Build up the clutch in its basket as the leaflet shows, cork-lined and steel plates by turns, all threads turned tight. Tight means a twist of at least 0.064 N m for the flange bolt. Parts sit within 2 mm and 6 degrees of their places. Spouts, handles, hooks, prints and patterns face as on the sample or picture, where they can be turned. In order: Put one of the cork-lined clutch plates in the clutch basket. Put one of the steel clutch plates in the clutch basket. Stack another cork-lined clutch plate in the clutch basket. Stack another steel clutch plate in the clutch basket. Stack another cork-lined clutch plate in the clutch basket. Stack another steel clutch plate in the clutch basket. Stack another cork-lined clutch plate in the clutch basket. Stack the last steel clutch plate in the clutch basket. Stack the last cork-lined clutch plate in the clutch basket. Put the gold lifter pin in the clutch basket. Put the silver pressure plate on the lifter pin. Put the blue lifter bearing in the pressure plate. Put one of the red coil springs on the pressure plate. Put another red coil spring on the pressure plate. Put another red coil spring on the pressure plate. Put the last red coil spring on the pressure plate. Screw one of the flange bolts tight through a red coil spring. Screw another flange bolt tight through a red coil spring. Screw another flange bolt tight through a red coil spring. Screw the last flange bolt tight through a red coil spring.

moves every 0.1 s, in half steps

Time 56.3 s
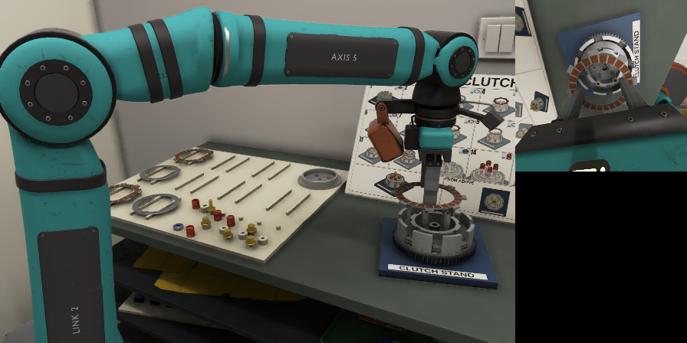C521 R569585427500600501474500403065

R514520482
hold
hold
hold
hold
hold
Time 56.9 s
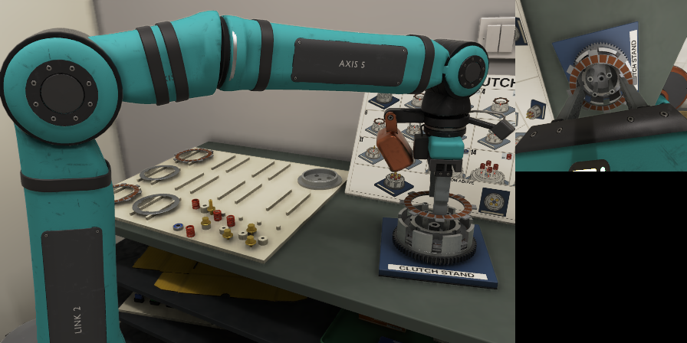C521 R571588425500600500474500403065

R498500499
R498504499
R498508499
R496510499500498500500
R496512499
R496512499
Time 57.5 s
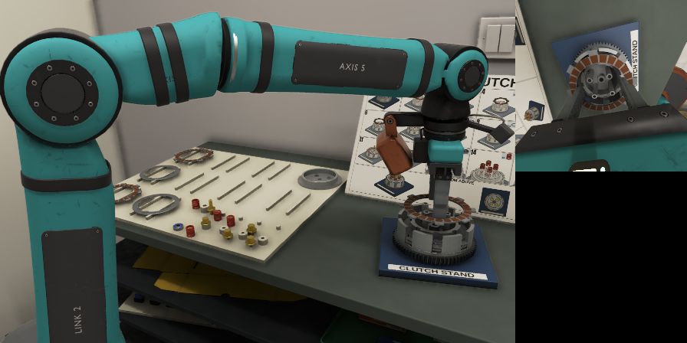C521 R571589425500600500475500403065

R498514499
R498512499
R498512499
R498512499
R498512499
